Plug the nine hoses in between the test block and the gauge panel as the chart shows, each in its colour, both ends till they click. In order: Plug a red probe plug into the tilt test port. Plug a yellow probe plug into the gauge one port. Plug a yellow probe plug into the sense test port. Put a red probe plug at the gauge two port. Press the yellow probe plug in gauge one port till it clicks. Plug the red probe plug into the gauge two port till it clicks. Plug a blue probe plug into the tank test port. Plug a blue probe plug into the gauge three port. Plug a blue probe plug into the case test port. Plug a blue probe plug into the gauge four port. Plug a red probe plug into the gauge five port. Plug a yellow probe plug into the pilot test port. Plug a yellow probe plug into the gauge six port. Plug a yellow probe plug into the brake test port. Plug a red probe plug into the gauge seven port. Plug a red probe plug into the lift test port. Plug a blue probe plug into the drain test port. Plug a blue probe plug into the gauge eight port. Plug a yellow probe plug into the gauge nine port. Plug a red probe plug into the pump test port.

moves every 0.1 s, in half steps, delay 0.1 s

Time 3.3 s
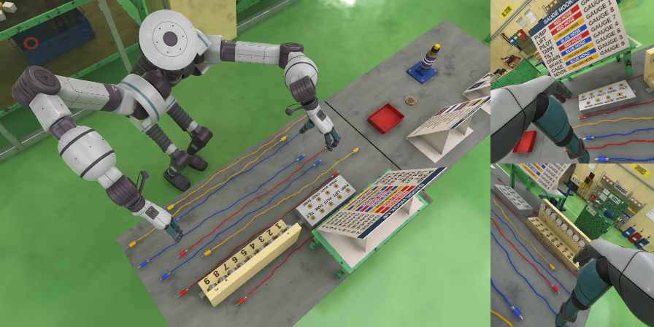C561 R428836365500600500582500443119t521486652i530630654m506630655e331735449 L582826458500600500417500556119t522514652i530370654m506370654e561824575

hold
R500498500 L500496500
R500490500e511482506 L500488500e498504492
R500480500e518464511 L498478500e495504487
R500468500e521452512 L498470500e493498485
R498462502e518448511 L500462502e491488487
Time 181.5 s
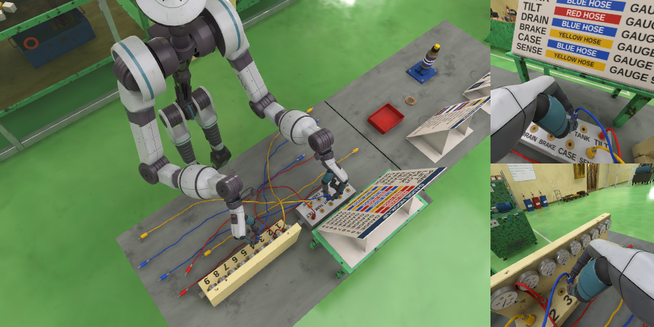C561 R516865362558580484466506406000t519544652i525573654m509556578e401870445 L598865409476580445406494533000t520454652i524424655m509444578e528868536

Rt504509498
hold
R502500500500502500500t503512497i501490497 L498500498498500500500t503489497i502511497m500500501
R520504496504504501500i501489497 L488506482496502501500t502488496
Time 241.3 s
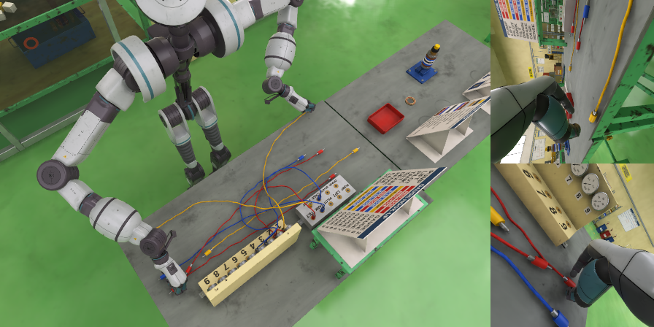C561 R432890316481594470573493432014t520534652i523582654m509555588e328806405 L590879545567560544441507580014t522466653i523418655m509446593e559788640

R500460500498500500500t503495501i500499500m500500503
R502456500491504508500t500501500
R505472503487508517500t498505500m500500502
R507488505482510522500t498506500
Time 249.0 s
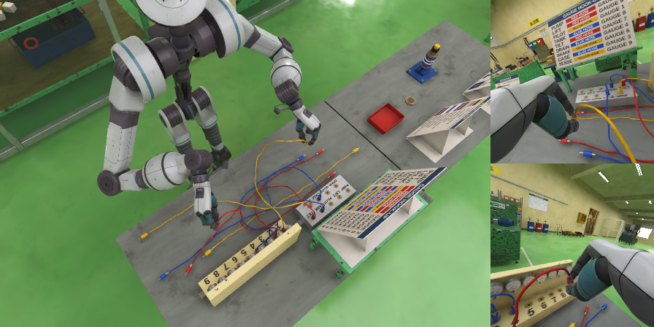C561 R478832366532585458475464410001t520544653i524574655m509556578e365852421 L575849469504596471412518545002t521457652i524426654m509443578e550843605

R545540503516516468500t502513496i501489497e553544551 L484522469476492525500
R542546496517516470500e546540548 L514524444478494525500t502490497i501510497
R536554487517514474500t502514496i502487496e537534546 L543530418480494524500t502489497i501511497
R532554477518514476500t503516495i503484495e534528540 L563528404482492522500i502511497
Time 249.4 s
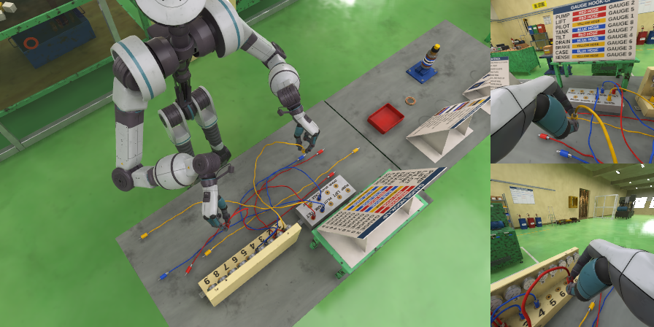C561 R487841367546581463459482410001t520544653i524574656m509556579e376861431 L573853460490589456408508539001t521457652i524426655m509444579e541850602

R527554472516514477500t502514496i502487496e531522535 L571526403482492522500t503486496i502513496
R525558471514514479500t503516495i502485495e529522533 L574528408483494520500t503484495i503515495
R523556469513514481500t503518494i502482494e528518527 L576528410485494517500t503482494i503518494
R519550464512510489500t504521493i504480493e525508512 L581526413490496510500t503480493i503520492
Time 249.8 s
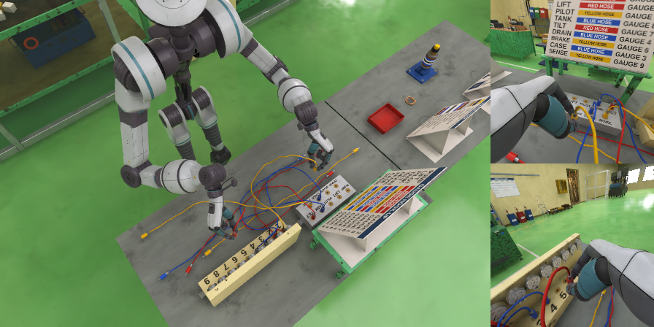C561 R493852361555577468450500414001t520544653i524574655m509556579e382866439 L587859440479582446406498534000t521456652i524426655m509444579e543857585

R516552456510504500500t504523491i504478491e520500496 L582528417497496507500t504478492i504522491
R514550457507500505500t504526490i504476490e516496487 L577526424i504522491
R513544461505500505500e514496487 L567520434502498500500
R507532472505500503500t504524491i504475490e510496490 L550514452502500500500
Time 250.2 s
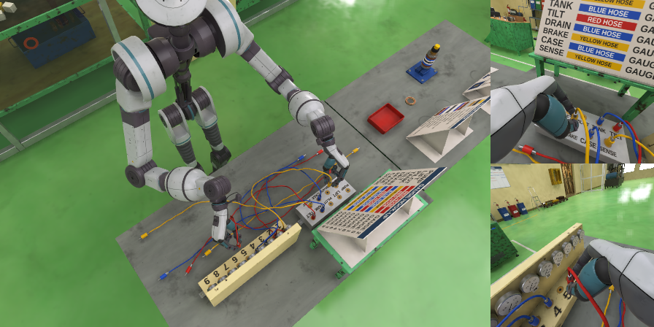C561 R497862353554579471447506415000t519544653i524573655m509556579e387867439 L602864423475579444406493533000t521456652i526427655m509444579e549857567

R505518483e507498493 L535506469
R501508494 L518504486
R500504500t504518494i503481493m500500499
Rt503511497i502488496 Lt504483495i501515495
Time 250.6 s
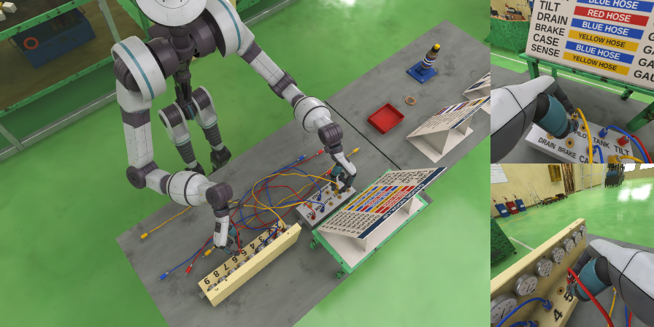C561 R498866350554580473447507416000t519544653i524573655m509556579e389866437 L608866418475579445406493533000t521456652i525427654m509444579e553855559

Lt504490497i500508497m500500499
hold
hold
Lt503490497
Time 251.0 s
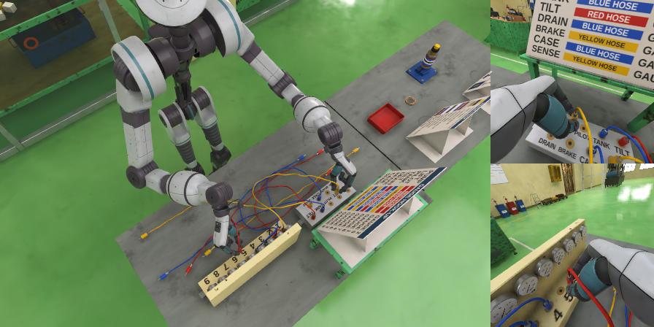C561 R498866350554580472447507416001t520543653i524573655m509556578e389866437 L608866418475580445406493533001t522456653i524426654m509444578e552855559

R500496500
hold
hold
hold
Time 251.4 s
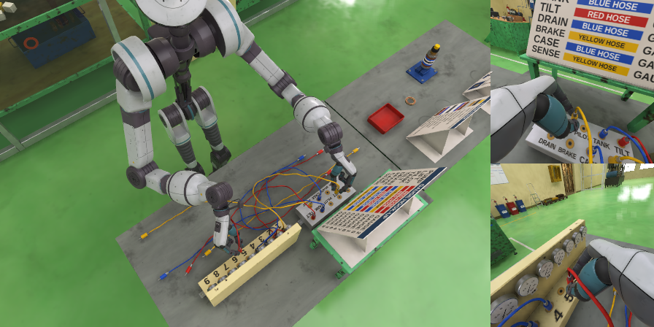C561 R498865350554580472447507416001t520543653i524573655m509556578e389866437 L608866418475580445406494533001t522456653i524426654m509444578e552855559

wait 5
R520504488501498504500 L490502480500502498500
R539510478500494508500 L480508461501504496500
R548518472500492510500 L477518454501506496500t502489497i502511497m500500501
R538528476500492510500t503515495i503485495m500500501 L482526461501504496500t501490497i501509497
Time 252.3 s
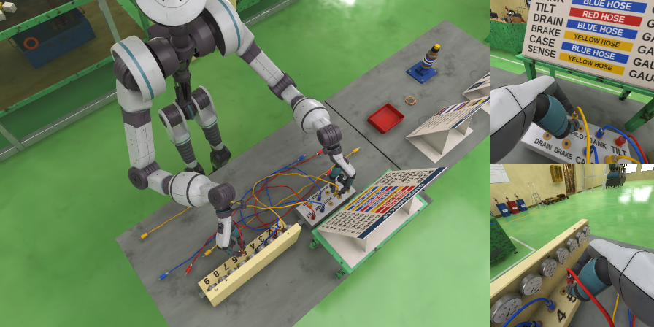C561 R502866348552581473448505415001t520543653i524573655m509556578e392866435 L606866414476580445406495534001t522456653i524426654m509444578e552856556

R522528488t503517494i503483494e512494488 L488526478
R508522498t503520493i503481493e498498498 L495522493
R498512502t504522493i503478492
Rt503515495i502485495m500500499 L498504502
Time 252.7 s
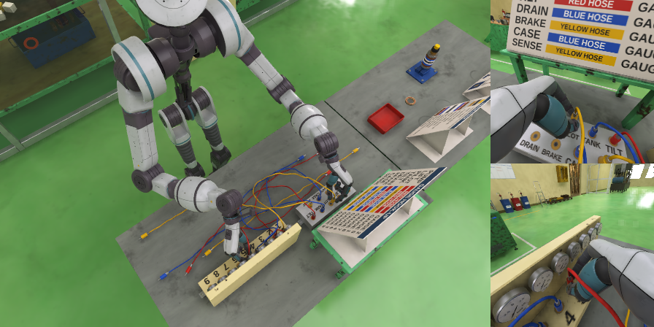C561 R507872344549584475451503413001t520544653i524573655m509556579e396864432 L604871409476581446407496536001t521456653i524426654m509444579e550857552

R500500500t503512497i502488497
hold
Ri502488496
Ri502487496m500500501
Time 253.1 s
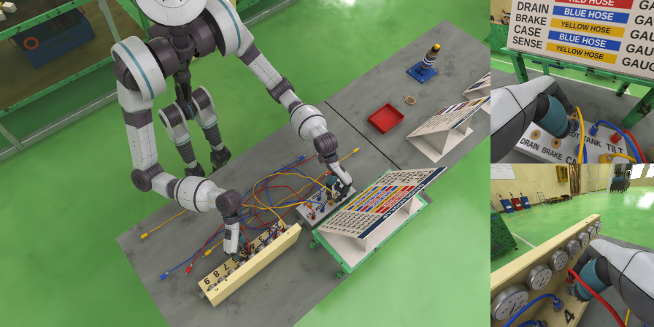C561 R507872345549583475451503413001t520543653i524573655m509556578e395864433 L604872409476581446407496536001t521456653i524426654m509444579e550857552

R500500500 L500500500
R500504500500502498500 L500504498502498502500
R500506500 L500506498
R500508502 L500508498
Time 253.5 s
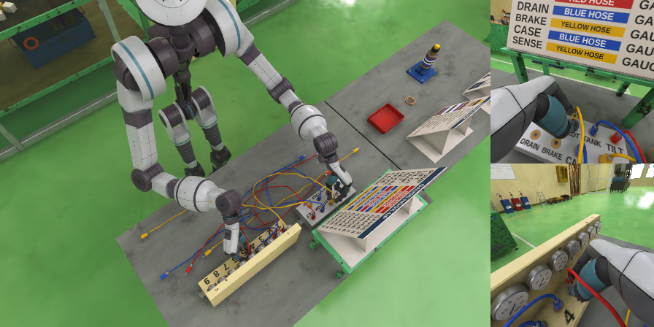C561 R507872345550583475451503413001t520543654i524573655m509556579e395865433 L604872409476581446407496535001t521456653i524426654m509444579e549857552

R500508500 L500510500
R500512500 L500510500
R500510500 L500508502
hold
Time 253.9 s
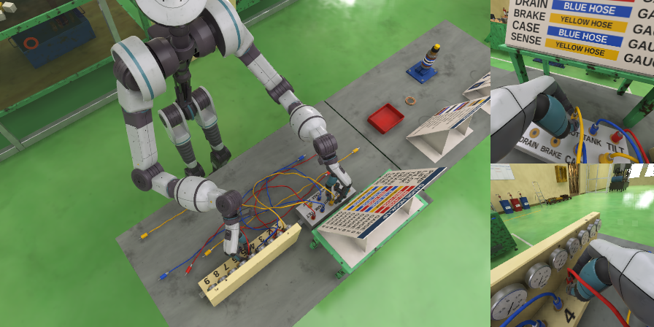C561 R507874345550583475450503413001t520543654i524573655m509556579e395865434 L604874409476581447406495535001t521456653i524426654m509444579e549858552

hold
hold
hold
R500506500t503516495i502486495 L500506500t503488496i502511497
R500510500i503485495 L500510498i502512497
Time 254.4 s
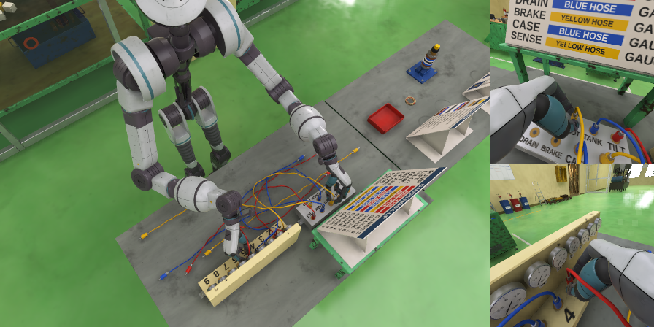C561 R507875345550583474450503413001t520543654i524573655m509556579e395865434 L604875409476581446406495535001t521456653i524426654m509444579e549858552

R500514500t503518494i503483494 L500512498t502488496
R500514500t503519494i503482494 L500512500t501491497i501509497
Rt502513496i501488496m500499503 L500510500t500497499i500503499
R502502500t502503498i500497498m499498509 L500506498t500501500i500499500
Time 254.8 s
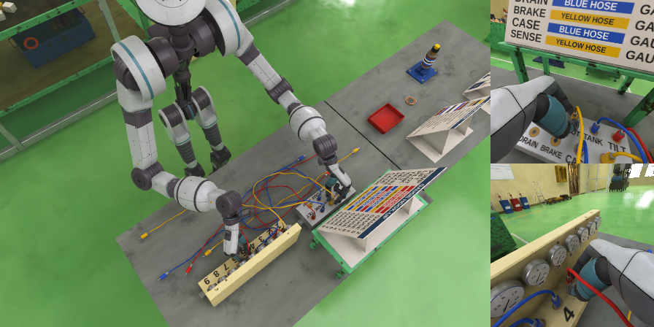C561 R506876345550583474450503413001t520543653i525572655m509556579e395865435 L604876409476581446406496535000t522456652i524426655m509444579e548858552

R502498500t501496500i499504500m499499509 L500496498
R502492500t501496500i499505500 L500490498i500499500
R502476498501504494500t501496500i499505500m500500503 L502476498t500501500i500499500
R502464498500506488500t501500500i500498500m500500505e506500501 L501464496t500499500i500502499m500501514
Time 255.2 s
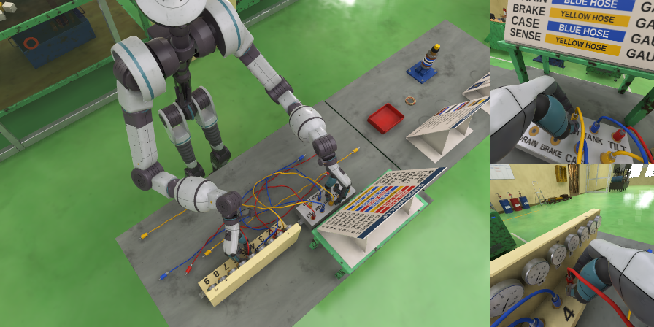C561 R506876345550583475450503413004t521540653i524576655m508554588e395866435 L604876409476581447406495535003t522458653i524424655m509444579e548858552

R502474500500506490500i500495500e504500501 L501472496t501494499i501507498m500501512
Rt500501500 L500492498t501489497i502512497m500500506
Ri501494500 Lt501484495i502516495m500500496
R500502500t500499500i501494500 L500504500t501483494i502516494m500500496
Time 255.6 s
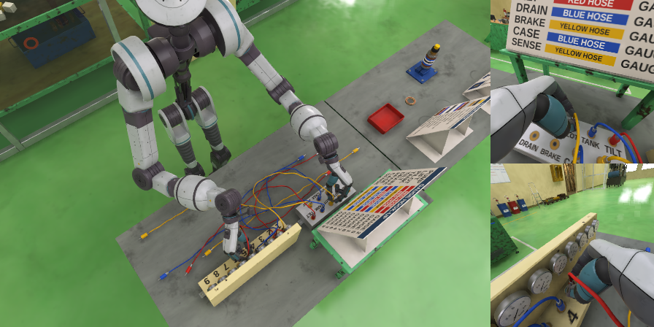C561 R507871345554580473448506415003t522540653i524573655m508554592e396866435 L604871408476581446406496535000t522455652i525429653m509445590e550857551

R500502500i501494500 Lt501489497i501509497m500500496
R500506500t500501500i500497500 L500508500t501491497m500500496
R500518500t501512497i502488495m500500499 L500520500t501488496i502511496
R502530500t502524493i504478490m500499496 L500534500t501484495i502515495m500500496
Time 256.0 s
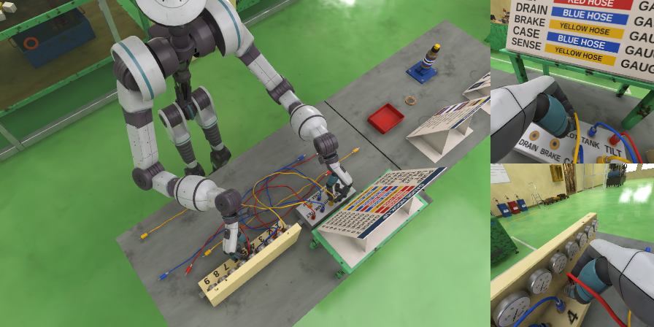C561 R507871345554580473448506415002t521539653i525568656m508554592e396866435 L604871408476581446406496535000t522454652i525430653m509445584e550857551

R502540502t502518495i503483493 L500544500t502481493i503517493
R502548502t501512497i501489496m500500496 L500548498t502479492i504520492m500499497
R504544501t500509498i500491497m500500497 L499542496t502476490i504522490
R506536501t499506498i500493498 L499530494t502475490i504523490
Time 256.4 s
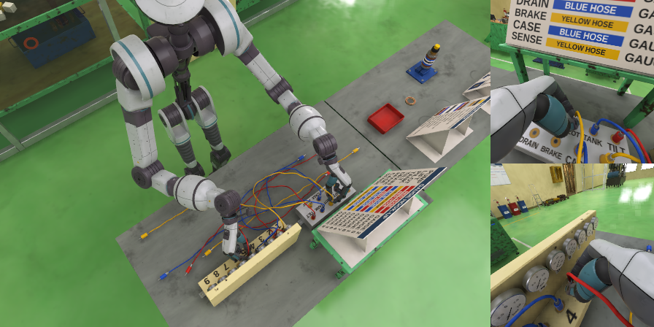C561 R506874345555579472448506415000t523543653i526566655m508554588e395866437 L604875409477580445406496535000t523453652i525431653m509445580e548858551

R508518500t499503499i500498499m501500500e501502496 L498512492t500484494i502515494m500500503
R504498501t498497500i498508500m500500504e502500489 L499492494t498500499i500499500m500500506
R490484510t498492500i497515500m500501506e491500496 L506478511t497512502i498488502m500503510
R473474519t498491501i497515500e478500502 L513468526t497514502i497487502m499501511
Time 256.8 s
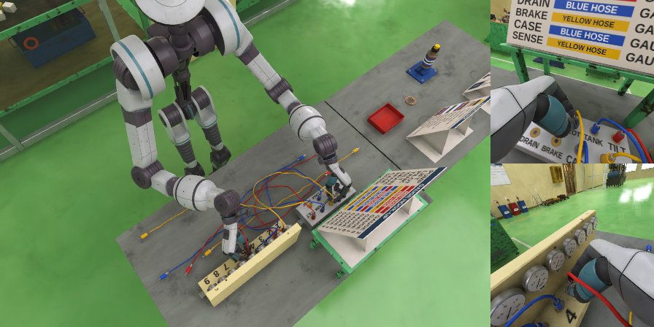C561 R506874345554579472448506415000t523542653i526569655m509554588e395866436 L604875410476581446406496535000t524453652i526430653m509445582e548858552

R476466515i498510500 L511466526t498514502i497487502m499500507
R487480509i499503500m500500501 Lt500506500i499495500m499499504
L499504504t501501500i500499500
Rt500501500i500499500 Li500501500m500500501
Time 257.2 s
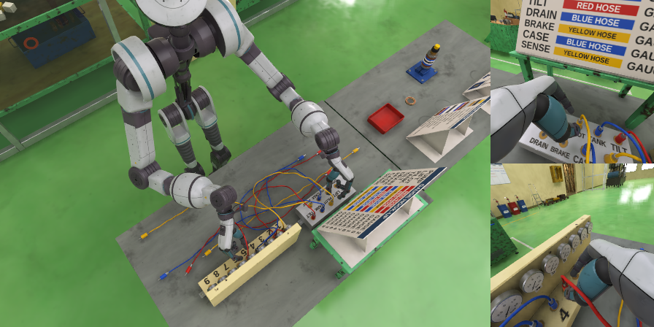C561 R502869348554580473448506415015t521534653i523583655m509555593e391866436 L605869414476581446406496535015t521467653i523417655m508446592e551857555

Rt500501500 Lt500499500
hold
hold
R497506505 L497506505
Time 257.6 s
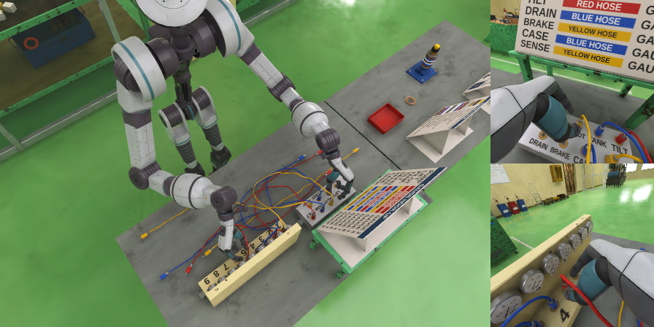C561 R503870347554580473448506415014t521534654i523582655m509555593e392866436 L606870413476581446406496535014t521466653i523418655m508446593e551857555

hold
hold
hold
hold
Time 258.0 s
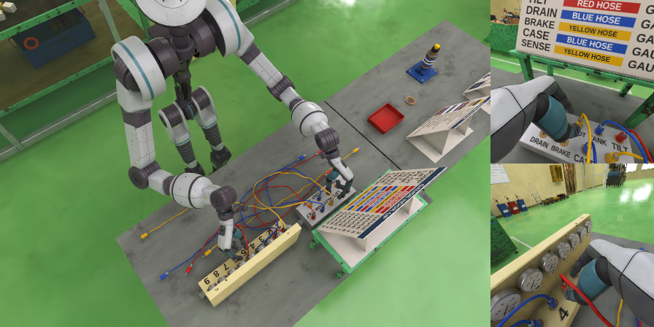C561 R502870348554580473448506415014t521534654i523582655m509555593e391866437 L606870414476581446406496535014t521466653i523418655m508446593e550857555

hold
R483472518500496508500 L492474524505502495500
R468444533497490517500 L487444547512504489500e528478537
R462434534495484525500 L488432555517506484500
R466452527496482531500 L493452550523508481500
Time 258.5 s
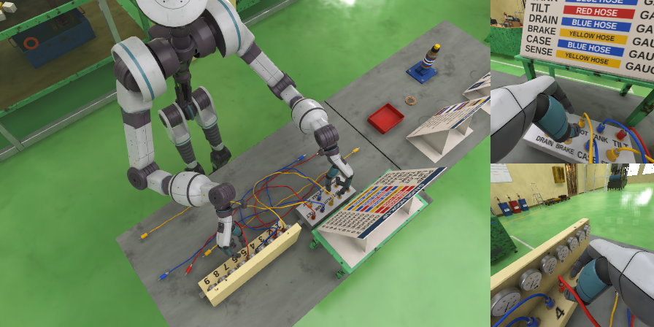C561 R499865351551582473450503413014t521534654i523582655m509555593e389865435 L605865418479584449407498536014t521466653i523418655m508446593e552855559

R473466517497480535500e476470450 L502466544525510481500
R476470511497480535500e478468447 L510470541527510481500
R475474509497480535500e478466449 L515474544527510481500
R474478511497480535500 L515476548526510479500
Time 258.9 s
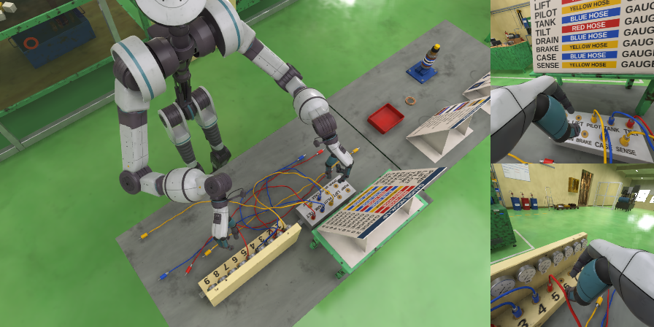C561 R493856355535591475462489408014t521534654i523582655m509555593e384860426 L605857428488593464409504541014t521466653i523418655m508446593e560848564

R473478509496478533500 L518478550524510479500
R475482509496478533500 L522482549525510481500
R476488505496480533500 L526490550525510481500
R478494504496480533500 L530492549525508481500
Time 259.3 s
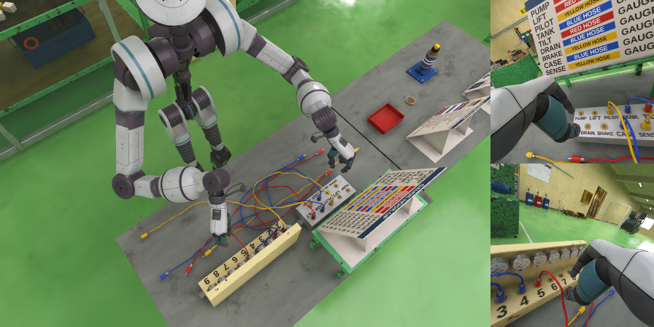C561 R486852357516596476480479404014t521534654i523582655m509555593e380853418 L609853439501598481413510548014t521466653i523418655m508446593e568841570

R478498502496480533500 L532498549525508481500
R476500501496480533500e477466464 L532500549524508479500
R478502500496480533500e479466465 L532504551524510479500
R477506498494480534500e480468469 L534508550526510479500
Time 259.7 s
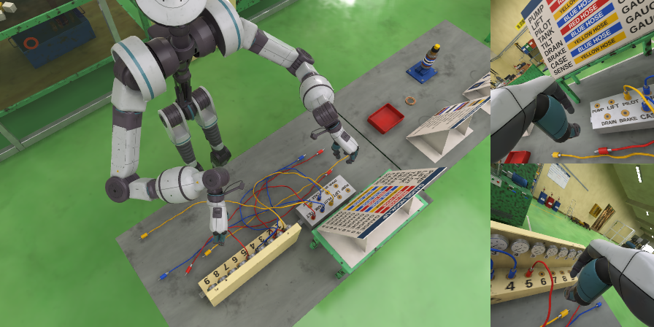C561 R481851358497596473499473404014t521534654i523582655m509555593e376847411 L616851450514599497417513555014t521466653i523418655m508446593e573834576

R479510498494480534500e481470475 L536510548525510481500
R481514498496480533500 L535514546525508481500
R481518498496480533500 L535518546524508479500
R481522498496480533500 L533522545524508479500
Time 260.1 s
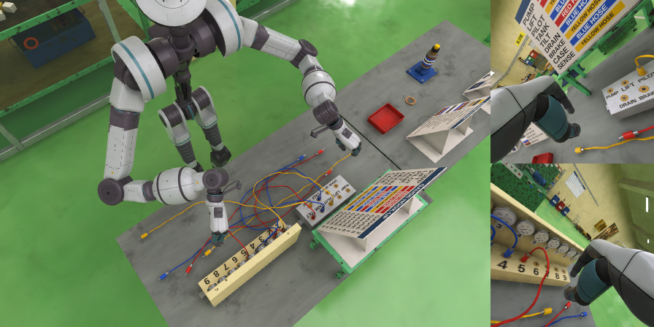C561 R476853357478592468519472406014t521534654i523582655m509555593e371841406 L624853460528595513423514563014t521466653i523418655m508446593e576827582

R483524497496480531500 L533526543524510479500
R485526497496480531500 L534528540524510479500e509474525
R485530497496480533500 L532532537524508479500e506478521
R485534495494480534500 L531534535524508479500
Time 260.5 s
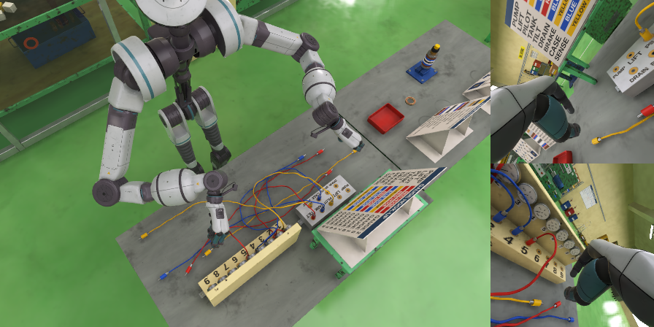C561 R472857356463584461538475411014t521534654i523582655m509555593e368837403 L631857470543586527430514570014t521466653i523418655m508446593e578822588

R487536494494480532500 L528536531522508479500
R487542496496480531500 L526542532525510481500
R489544498496480533500 L521546526524510479500
R491550498496480531500e495490493 L521550524522508479500
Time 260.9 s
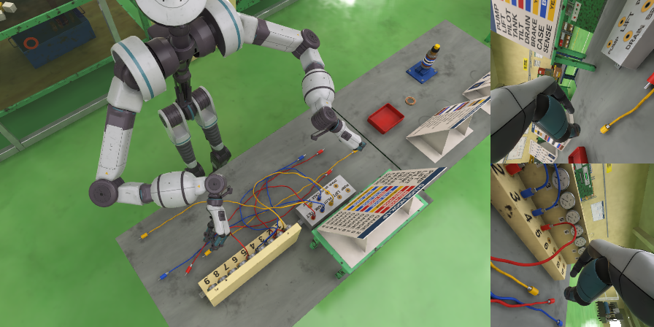C561 R468864355450572451555483418014t521534654i523582655m509555593e366834401 L638864477556574537436511576014t521466653i523418655m508446593e578820591

R494558499497484525500e495496497 L516560521517506484500
R493558497497490517500 L516558517512506489500
R496548499500494508500 L510550510507504495500
R496538499 L507538507
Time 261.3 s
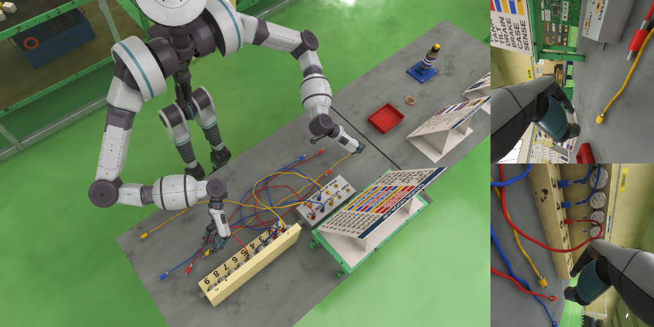C561 R467874354444561444566492425014t521534654i523582655m509555593e365833400 L642874481566561543441508580014t521466653i523418655m508446593e577822591

R498520500 L502522502
R498510500
hold
hold
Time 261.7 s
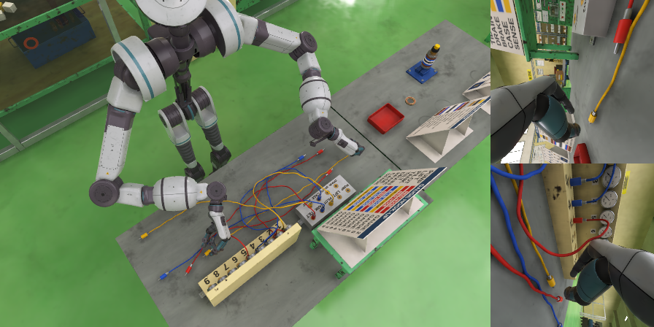C561 R466879354444560443567493426014t521534654i523582655m509555593e365834402 L643879482567560543441507581014t521466653i523418655m508446593e575824591

hold
hold
R502498498 L500498498
L500496498
hold
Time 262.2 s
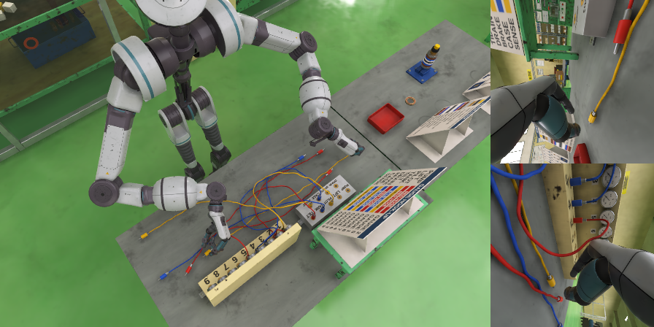C561 R466879354444560443567493426014t521534654i523582655m509555593e365834402 L643879482567560543441507581014t521466653i523418655m508446593e575824591

R500500500
hold
hold
R496538503t500503500i500497500 L500540502t500496500i500504500
R493574505t500504499i500497499 L499576504500502500500t501495499i501506499e485522495
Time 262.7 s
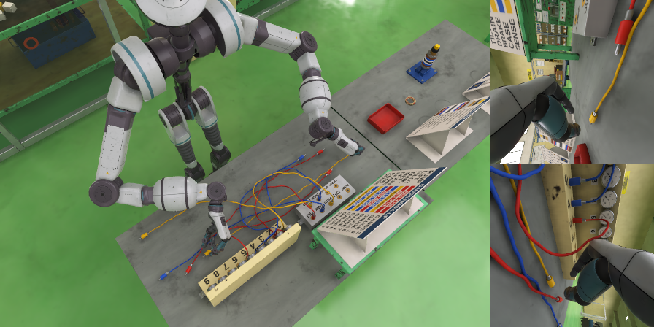C561 R466879353444560443567493426014t521534654i523582655m509555593e365834402 L643879482567560543441507581014t521466653i523418655m508446593e576824591

R493576507t501511497i501490497m500500497 L497578505t500499500i500503500
R500540502t500501500i500498500m500499500 L500538502t500499499i500503499
R502524500t500504499i500497500m500500499 L500522500t500500501i500499500
R498524502t501508498i501493498m500500497 L498526500
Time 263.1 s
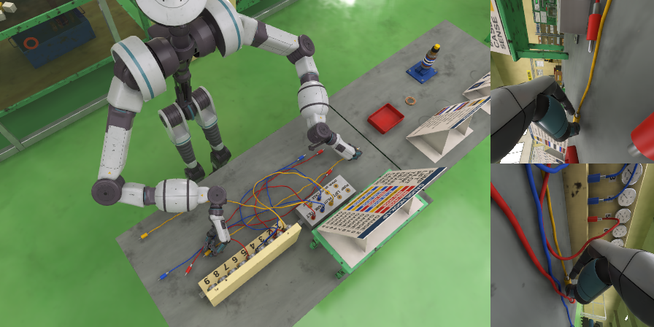C561 R466891354444560443567493426004t522541652i524576654m509554592e365838405 L643891482567560543442507581008t522463653i523422655m508446593e573827590

R498514500t501497501i500502501m500500501 L500516500
Rm500500502
Rt502502500i501495499m500500501 Lt503497500i500502500
Rt503514496i502485495m500500497 Lt503495500i501504500
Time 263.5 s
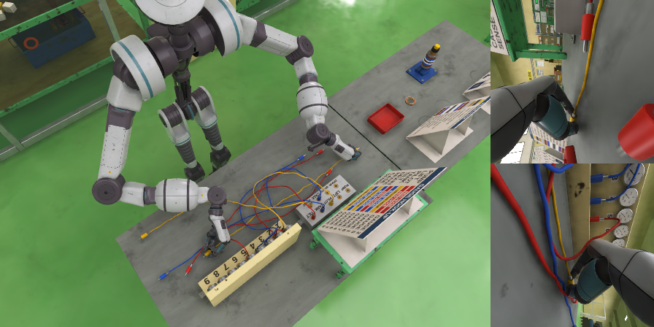C561 R465892354444560443567492426004t519541652i523577655m509554592e366838406 L643892483568560543442508581007t519461653i523421655m508446593e572829589

Rt504522493i504477492
Rm500500496 Lt503494500i501505500
Rm500500496 Lt503494500i501506500
Rm500500496 Li501506500
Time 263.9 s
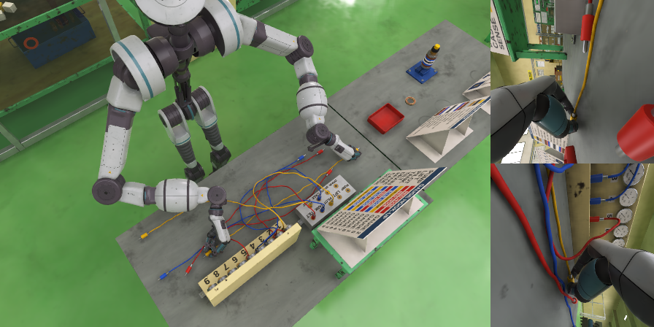C561 R465892354444560442567491426000t520547651i524576654m509554588e366838406 L643892482568560543442508581003t519457653i523422655m508446593e572829589

Rt504518494i504477492m500500496 Lt503498499i501504499
Rm500500496 Lt503490497i502512496m500500498
Lt504481493i504521492m500501496
Ri504476492m500500496 Lt505475491i505527490
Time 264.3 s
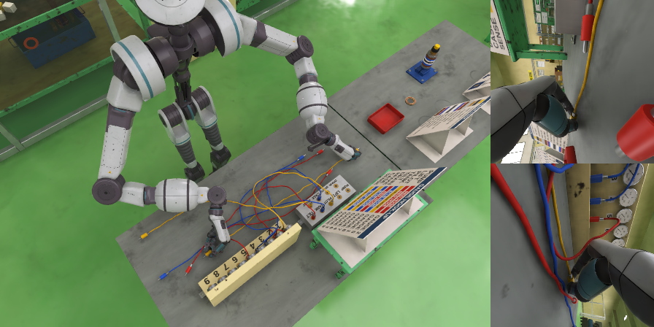C561 R465892354444560442567491426000t520547651i524577654m509554583e366838406 L643892482568560542442508581000t519455653i523423656m508446592e572829589

R498506498e498494492 L500506502t504477491m500500496
R498492498 L500494502m500500496
R498478500504500499500m500501498 L496470499498500502500t504479492m500500496
R498460502503504495500 L487438496493498503500m500500496
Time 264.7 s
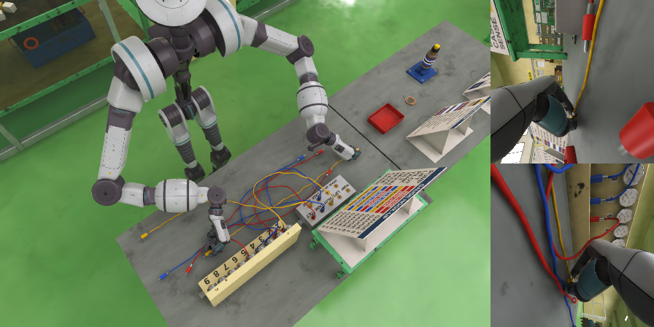C561 R465892354444560443567492426000t521546652i524575654m509554580e365838405 L643892483568560542442508581000t519453652i525424655m508446587e573828590

R498446509502508489500t502514495i502485495 L478406494484496503500t505481493i502523491m500500496e514464522
R493448516503512483500t501507498i501492498m500501499 L468398494481496506500t506484495i502520493m501500496e515462524
R493450516504514477500 L463398489475494509500t506482494i502522492m501500496e513466524
R494450513505518473500t502509497i502491497 L459400488470492512500t507478492i504524491m500499497e508470523
